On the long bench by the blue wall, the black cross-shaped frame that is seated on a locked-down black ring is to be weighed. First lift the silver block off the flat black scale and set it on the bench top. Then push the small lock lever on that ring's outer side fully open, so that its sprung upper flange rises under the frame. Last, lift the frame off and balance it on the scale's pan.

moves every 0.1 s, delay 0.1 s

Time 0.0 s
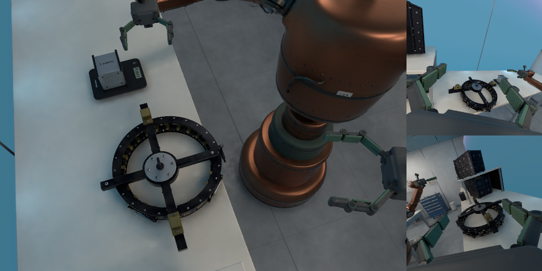C560 R454694444512507401401505488138e524711545 L565652315401507514514505599138e683713328

hold
R499500502502500500500
R497502505505500501500
R493504511510500502500
R490507517515500503500
R486509522519501503500
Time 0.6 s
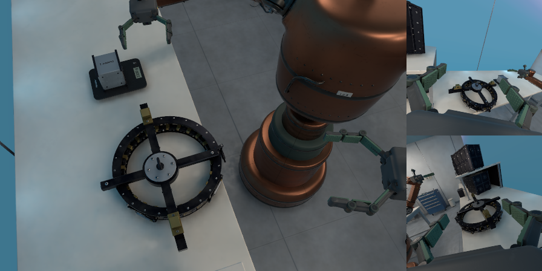C560 R453696447512515402401504489138e523707546 L565652315401507514514505599138e683713328

R485511524521503503500
R484512525521505503500
R484514524521507503500e499468510
R484516523520510502500e503486506
R484517521518514502500e507496505
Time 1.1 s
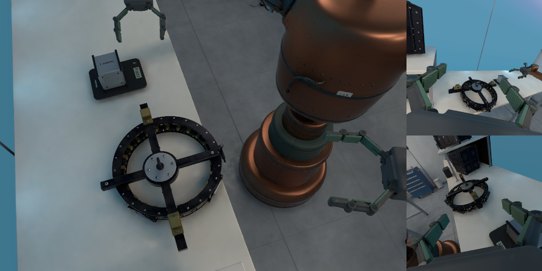C560 R445701458504547412400502497138e520689552 L565652315401507514514505599138e683713329

R485517519514517501500e511503505
R487517516512519501500e515506506
R489517513509520501500e516510505
R490517510506521501500e520515505
R491517507503522501500e521514505
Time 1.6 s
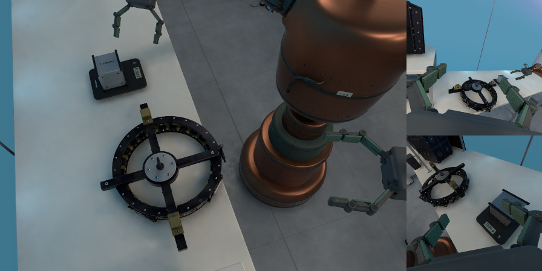C560 R439710466480563425403499526138e525691555 L565652315401507514514505599138e683713328

R493516505501522501500e520519502
R494515504500522502500e520519501
R494515503499522502500e519514502
R495515502498522502500e518508503
R496515502498521501500e515517498
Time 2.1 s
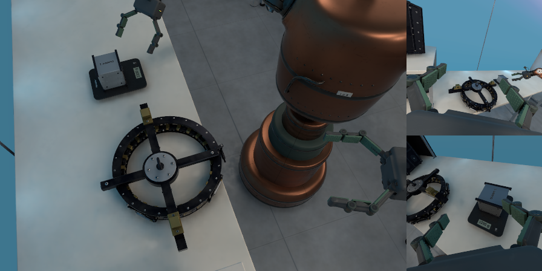C560 R435717468453563438419497558138e535699556 L565652315401507514514505599138e683713328

R496515502498521501500e512523494
R495515501498522501500e508522493
R495515502498522501500
R495514502497522502500
R496513502498521502500
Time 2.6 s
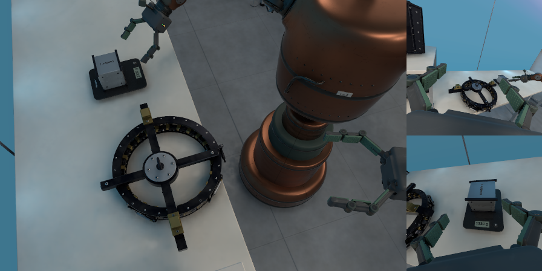C560 R433725469433560456444498583138e540707554 L565652315401507514514505599138e683713328

R497512502498519501500
R497509501499515501500
R498506501499510500500
R499503501500506500500
hold
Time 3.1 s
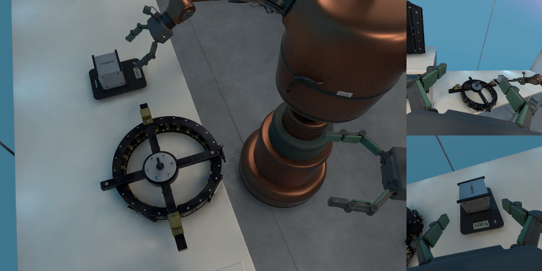C560 R432729469423557472466500594138e540717548 L565652315401507514514505599138e683713328

hold
hold
R499501499
R495504498
R488510496
R476518492
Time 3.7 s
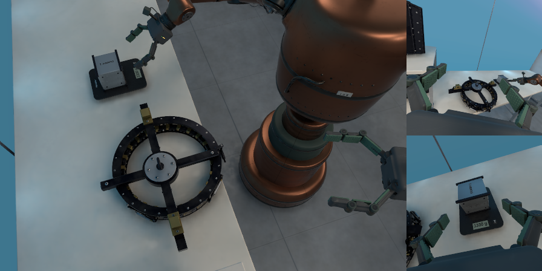C560 R431730469423557474468500595138e539719547 L565652315401507514514505599138e683713328

R466526488
R460530486
R460531486
R466526488
R473521490
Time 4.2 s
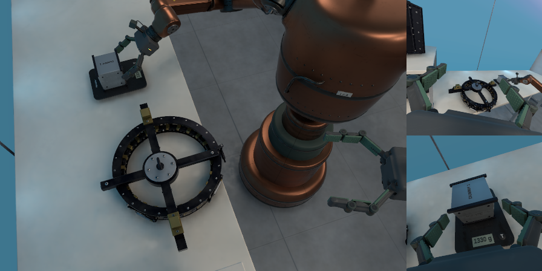C560 R416741464423558474468500595138e530723539 L565652315401507514514505599138e683713328

R481514493
R487509496500500500460
R494505498500500500460
R497502499500500500460
R499500500500500500460
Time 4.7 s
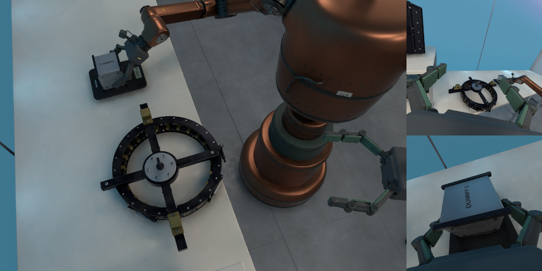C560 R407748461423558474467500595134e524726534 L565652315401507514514505599138e683713328

R500500500500500500460
R500500500500500500466
hold
hold
R501494500
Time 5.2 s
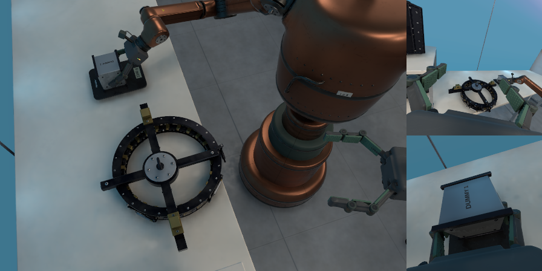C560 R406749461423558474468500595100e524726533 L565652315401507514514505599138e683713328

R501488500
R501478500
R500469499e492487506
R501470499 L503499500
R502476500
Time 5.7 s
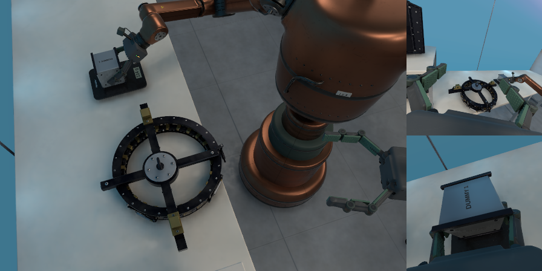C560 R406744461423558474468500595099e522724534 L565652315401507514514505599138e683713328

R502485500
hold
hold
hold
R502496500
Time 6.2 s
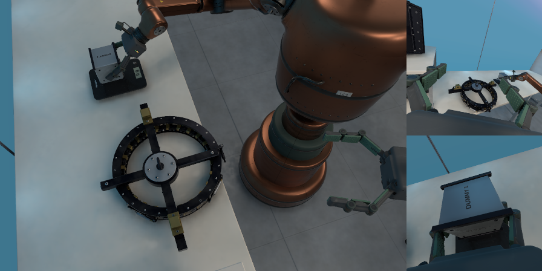C560 R406739461423558474467500595099e520721535 L565652315401507514514505599138e683713329

hold
R503495500
hold
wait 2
R497496496
R490496490
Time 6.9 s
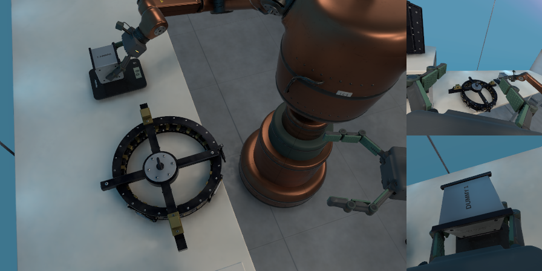C560 R407739461423558474467500595099e520721535 L565652315401507514514505599138e683713329

R478497480
R468498472500500501500
R461497466
R459497463
R459497463
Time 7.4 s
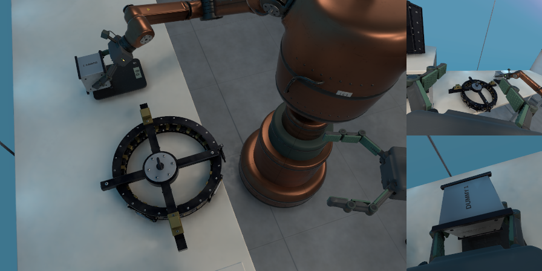C560 R393740449423558474467500595099e509721526 L565652315401507514514505599138e683713329

R458497463
R458497463
R458496462
R458496462
R460497463
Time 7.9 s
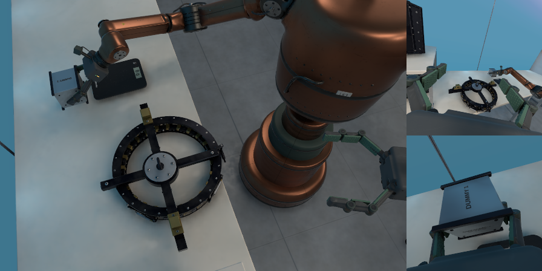C560 R372741432423558474468500595099e492718505 L565652315401507514514505599138e683713329

R466505469
R475514477
R487519487
R497519495
R502513499
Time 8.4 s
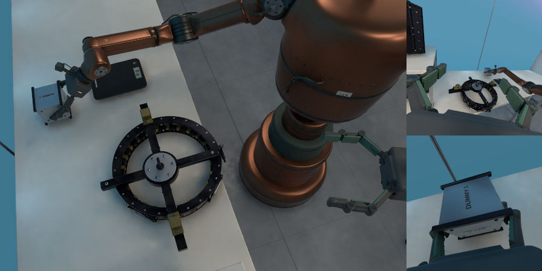C560 R358749420423558474468500595099e483715486 L565652315401507514514505599138e683713329

R504508500
hold
R502500500500500500538
R501498500
R502500501
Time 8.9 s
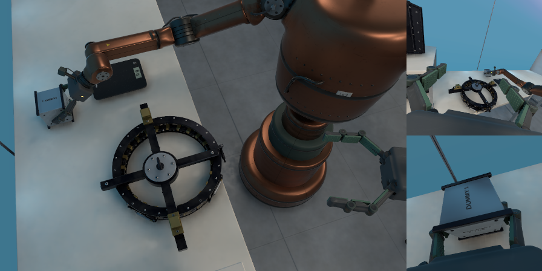C560 R358752420422557473467500595102e484717485 L565652315401507514514505599138e683713329

hold
R501504501
hold
R501502500
hold
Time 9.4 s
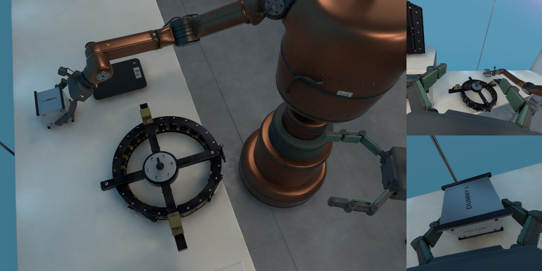C560 R358753420422557473467500595138e484717485 L565652315401507514514505599138e683713329

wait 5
R500500501
hold
hold
hold
R505496502 L499506503499502499460
R511491504 L496515507499504498460
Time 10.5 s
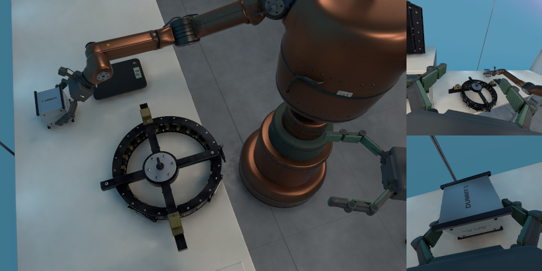C560 R358753420423558474467500595138e484717485 L565652315401507514514505599138e683713329

R522483507e510508522 L492530513498508496460
R531477510 L489541518497511494500
R538472513 L487550522496513493500
R541470514 L486552523495514492500
R542469515 L486554524496515491460
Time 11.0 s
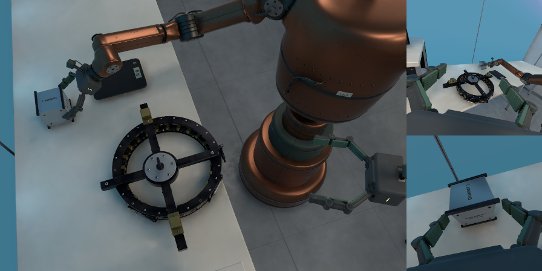C560 R369745424422557474468500595138e488720495 L561667321405514526527508596136e681718331

R542471514 L486554524496515491460
R537475512 L486554524496515492460
R531480510 L486554523495515492460e482508505
R521486508 L486554523495514492466
R513491505 L486554523495514491500
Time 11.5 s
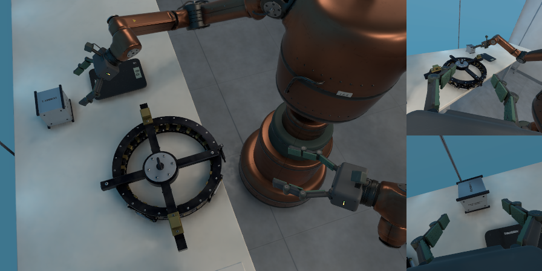C560 R387733430422557474468500595138e495719510 L554692332416528547551509586095e674722334

R507496502 L486553523495514491500
L486553523495515491500
L486554523495515492500
L486554523495514492500
R500500500 L486553523495514492500
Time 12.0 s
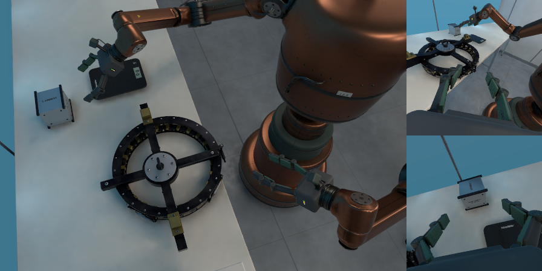C560 R391730431423558474468500595138e496719512 L548718343434542562571507570070e664724335

L487552523495514491500
L488547520496512492500
L490540517496510494500
L493528512497507496500e480500506
L496518507498505497500
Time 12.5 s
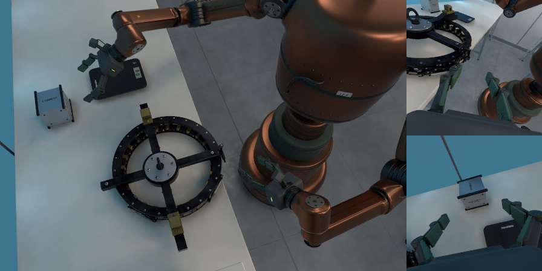C560 R390731431423558474468500595138e496719512 L541741353454553571585501553070e651723336

L498509504
hold
hold
hold
hold
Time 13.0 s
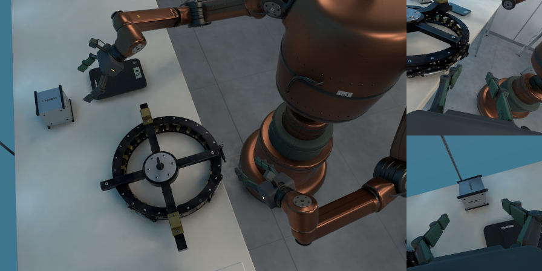C560 R390731431423558474467500595138e496718512 L540746355459556572587500549070e647723338

hold
L495503502
L489507505
L482512509
L478515512
L478514514
